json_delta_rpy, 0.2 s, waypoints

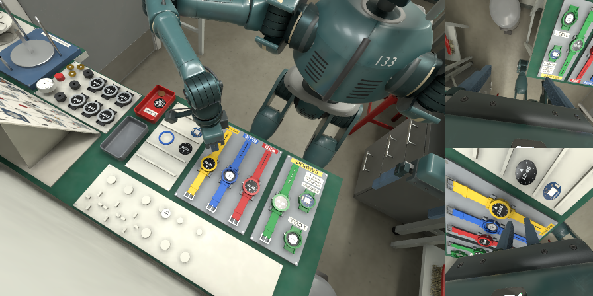R 395 -206 58, -7 15 -99, -70 -71 -5, 23. L 343 232 179, 0 0 -100, 0 -100 0, 110. Base. Camera 676 -68 622, -44 -17 -88, -51 85 9

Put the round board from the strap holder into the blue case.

{"right": {"position": {"x": -14.6, "y": -32.0, "z": -1.7}, "rotation": {"roll": 2.2, "pitch": 2.6, "yaw": -13.5}}, "left": {"position": {"x": -0.1, "y": 0.0, "z": 0.1}}}
